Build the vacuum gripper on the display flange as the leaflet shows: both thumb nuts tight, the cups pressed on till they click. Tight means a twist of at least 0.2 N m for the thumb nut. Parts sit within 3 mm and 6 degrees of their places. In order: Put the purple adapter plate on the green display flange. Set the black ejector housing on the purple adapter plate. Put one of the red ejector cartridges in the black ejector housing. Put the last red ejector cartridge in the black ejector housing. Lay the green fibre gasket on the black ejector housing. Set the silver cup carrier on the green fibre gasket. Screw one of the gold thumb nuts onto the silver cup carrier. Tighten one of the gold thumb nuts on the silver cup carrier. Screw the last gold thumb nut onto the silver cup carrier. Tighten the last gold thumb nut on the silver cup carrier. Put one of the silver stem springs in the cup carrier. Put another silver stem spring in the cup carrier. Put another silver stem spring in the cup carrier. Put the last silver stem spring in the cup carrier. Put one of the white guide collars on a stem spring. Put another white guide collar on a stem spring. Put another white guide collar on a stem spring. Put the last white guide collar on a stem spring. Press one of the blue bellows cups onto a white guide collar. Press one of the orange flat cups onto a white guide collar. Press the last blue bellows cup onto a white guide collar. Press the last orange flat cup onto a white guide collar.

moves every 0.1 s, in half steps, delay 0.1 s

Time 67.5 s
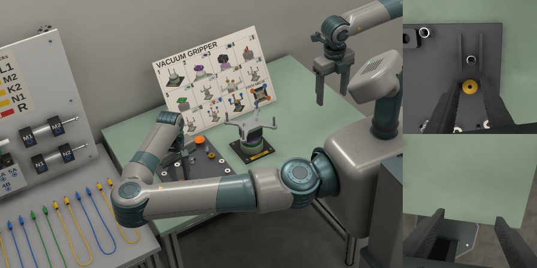C542 R577800608500600500589500545084e659728631 L446839559500600500418500442035e427766477

L502500499500500500465
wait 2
L502498499
L504494501
L515476506500494500500
L531452517501484502500
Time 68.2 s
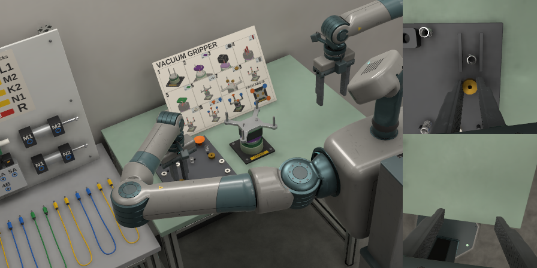C542 R577800608500600500589500545084e659728631 L446839559500600500418500442022e427766477

L558430533501470502500
L580418548500458500500
L599414559500448500500
L605412565500444500500e508440609
L610418566500440500500e515436616
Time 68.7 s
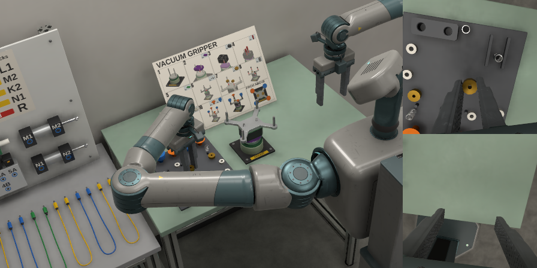C542 R577800608500600500589500545084e659728631 L457827566500600500432500427022e427760487

R504498499 L614422566500440500500e522430619
L617430570499440498500e530432623
L620438573499440498500e540432628
L623446574501442497500
L625454575502442499500
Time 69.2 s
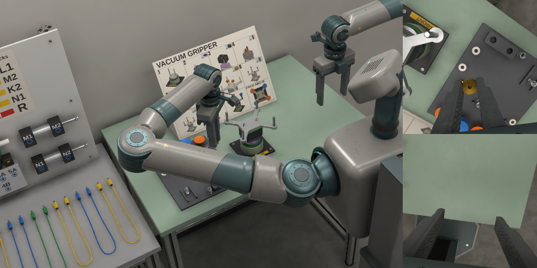C542 R577800608500600500589500545084e659728631 L479812580500600499467499405022e431746511

L625460575502444499500
L620468573502446499500
L601476560502454499500
L577484545502466499500e550468572
L549490525502478499500
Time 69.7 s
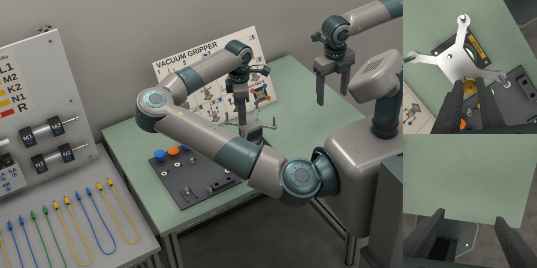C542 R577800608500600500589500545084e659728631 L503804595499600499505499400022e443735535

L525492512
hold
hold
hold
hold
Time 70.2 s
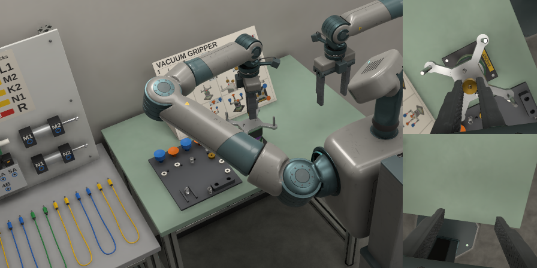C542 R577800608500600500589500545084e659728631 L509803599500600500515500401022e448732541

hold
hold
L499500496
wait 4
L513500506
L524502513
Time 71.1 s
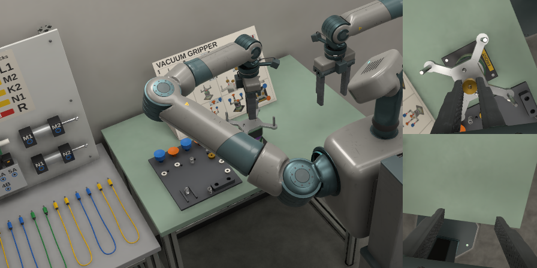C542 R577800608500600500589500545084e659728631 L509803599500600500515500401022e447733540

L529508515
L524512513
L513516508
L507518502
L502518499
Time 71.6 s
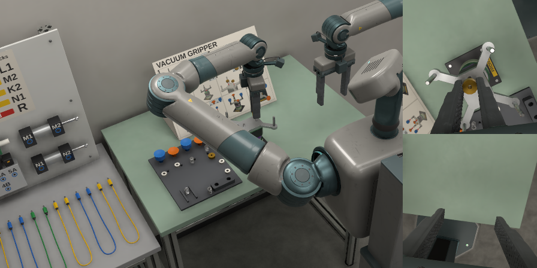C542 R577800608500600500589500545084e659728631 L513805601500600500515500401022e450733545

L501518497
L501518497
L501518497
L501514497500500500500
hold
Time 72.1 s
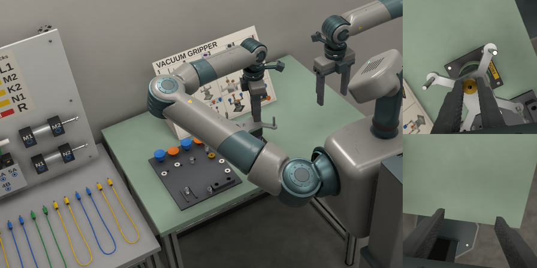C542 R577800608500600500589500545084e659728631 L513809602500600500515500401022e450735545

hold
L500500500500544500500
L500500500500586500500e498518507
L500500500500624500500
L500500500500636500500
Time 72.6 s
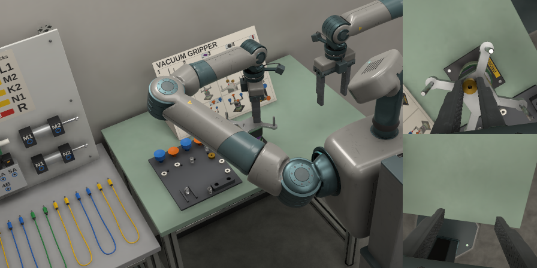C542 R577800608500600500589500545084e659728631 L513810601500600500497500400022e449737546

L499500498500640500500
L499500498500640500500e494530508
L499500498500642500500
L499500498500642500500
L499500498500642500500e496528508
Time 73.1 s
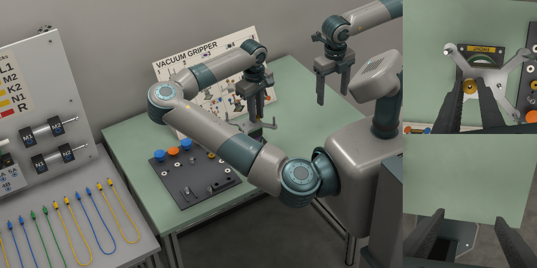C542 R577800608500600500589500545084e659728631 L513810601500600500417500444022e448742547

L499500498500640500500
L499500498500640500500
L499500498500640500500e498526507
L499500498500640500500
L499500498500640500500
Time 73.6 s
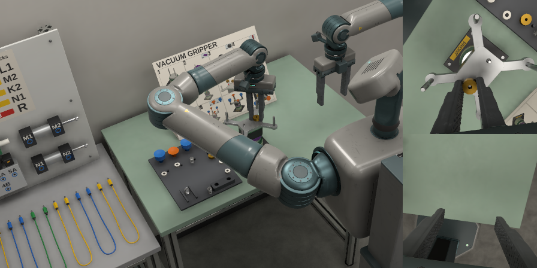C542 R577800608500600500589500545084e659728631 L513810601500600500407500538022e447747548

L499500498500640500500e498524507
L499500498500640500500
L499500498500640500500
L499500498500640500500e500522506
L499500498500640500500
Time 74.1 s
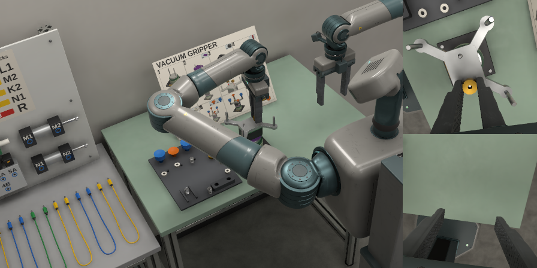C542 R577800608500600500589500545084e659728631 L513810601500600500479500598022e447752550

L499500498500640500500
L499500498500640500500
L499500498500642500500e499520504
L500500500500642500500
L500500500500642500500
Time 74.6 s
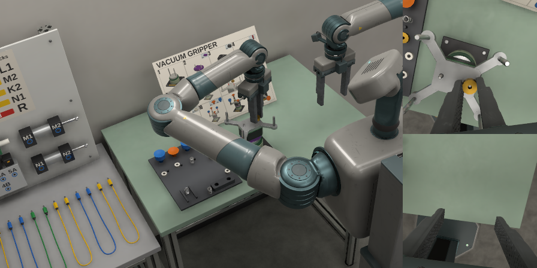C542 R577800608500600500589500545084e659728631 L513810601500600500569500572022e447756550

L500500500500640500500
L500500500500640500500
L500500500500640500500e503522508
L500500500500634500500
L500500500500596500500
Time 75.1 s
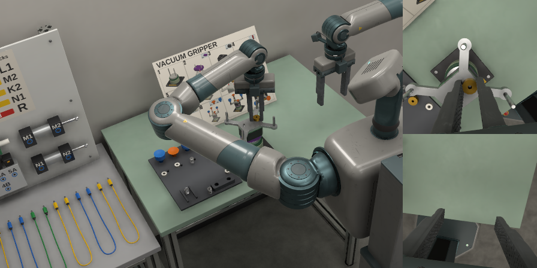C542 R577800608500600500589500545084e659728631 L513810601500600500599500483022e447760551

L500500500500554500500
hold
hold
hold
hold
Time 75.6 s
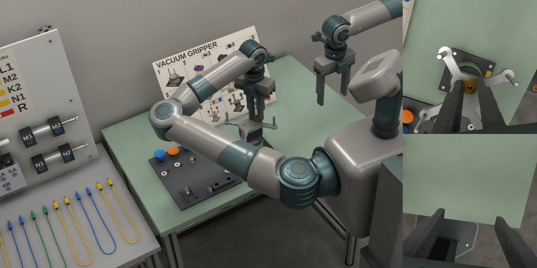C542 R577800608500600500589500545084e659728631 L513810601500600500582500443022e447762552

L500500500500500500510
hold
hold
hold
L503496497500476500500
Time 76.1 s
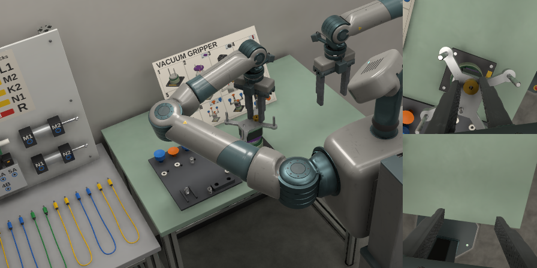C542 R577800608500600500589500545084e659728631 L513811602500600500582500443032e447762552

L501496497500434500500e502488499
L501498497500394500500
L499498498501370502500
L501498497500362500500
L501498497500360500500e501480497
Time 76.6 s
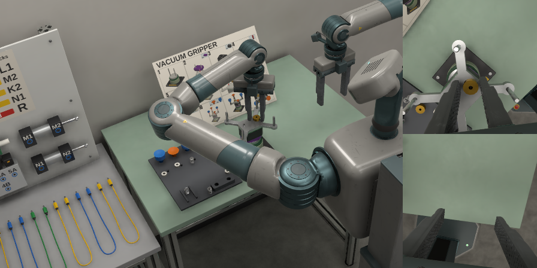C542 R577800608500600500589500545084e659728631 L513811602500600500599500486032e447760551

L501498497500360500500
L501498497500358500500
L501498497500358500500e501480496
L502498499500358500500
L500498500500360500500
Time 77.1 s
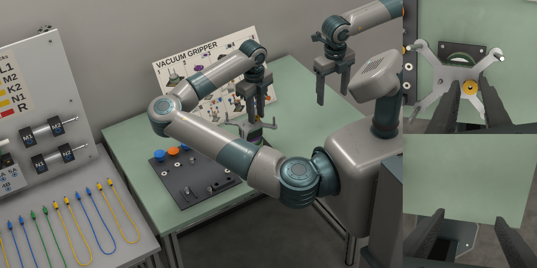C542 R577800608500600500589500545084e659728631 L513811601500600500567500574032e447756550

L502498499500360500500
L501498497500358500500e503478497
L501498497498358501500
L501498497498358501500
L501498497500360500500
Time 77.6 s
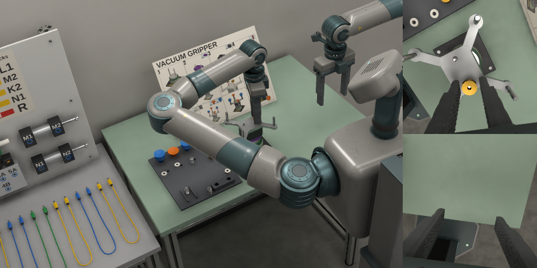C542 R577800608500600500589500545084e659728631 L513810602500600500476500597032e447752549

L501498497501360502500e503476497
L501498497500358500500
L501498497500358500500
L501498497500358500500e505476496
L502498499500360500500
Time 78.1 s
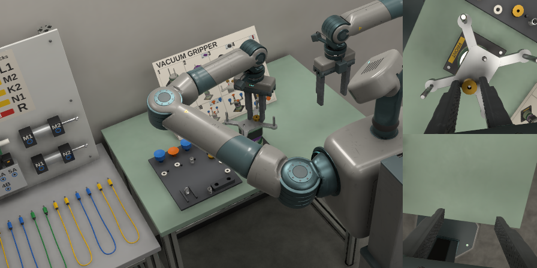C542 R577800608500600500589500545084e659728631 L513810601500600500406500534032e447747548

L502498499500360500500
L502498499500358500500
L499498498500358500500e505476496
L499498498500358500500
L501498497500360500500
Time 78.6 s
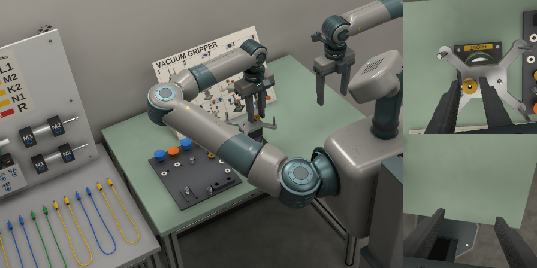C542 R577800608500600500589500545084e659728631 L513811602500600500420500441032e448742547

L501498497500360500500e506470494
L501498497500360500500
L502498499500382500500
L501498497500424500500
hold
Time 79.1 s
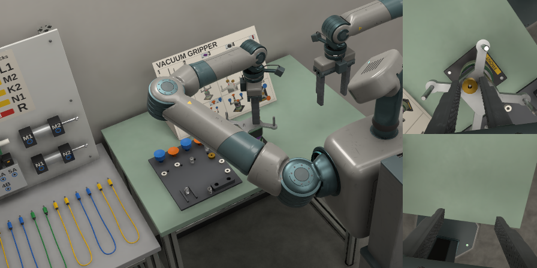C542 R577800608500600500589500545084e659728631 L513811602500600500502500400032e449736546

L501498497500488500500
hold
hold
L501498497500500500468
hold
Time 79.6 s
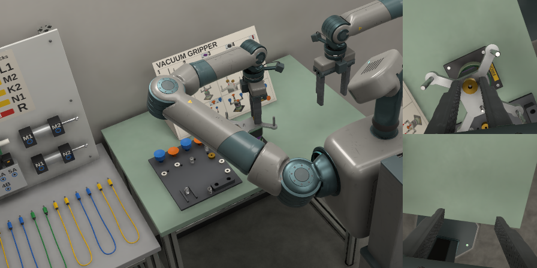C542 R577800608500600500589500545084e659728631 L513810602500600499519499402032e450735546

hold
hold
L500498500501524502500
L500498500500566500500
L500498500500606500500
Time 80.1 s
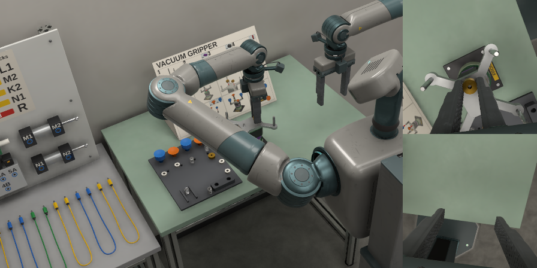C542 R577800608500600500589500545084e659728631 L513810601500600499513499401022e450736546

L502498499502630499500e494526506
L502498499502638499500
L502498499502640499500
L501498497500640500500
L501498497500640500500e496528508
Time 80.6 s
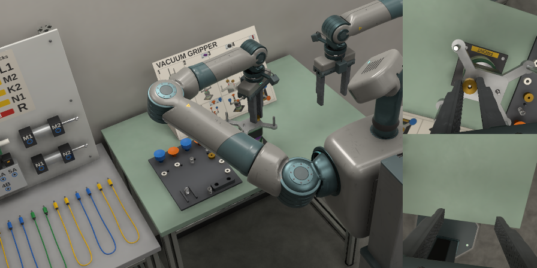C542 R577800608500600500589500545084e659728631 L513810602500600500431500427022e448740547

L499498498500642500500
L499498498500642500500
L499498498499642498500e496526506
L499498498499642498500
L499498498499640498500
